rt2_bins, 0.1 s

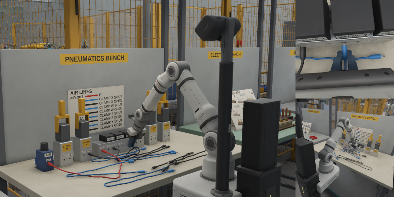R 702 -10 47, 48 1 -88, 3 -100 1, 12. Base. Camera -955 1321 633, 74 -65 -15, -66 -75 0

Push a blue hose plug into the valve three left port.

0 130 128 128 128 128 128 255 128 128 128
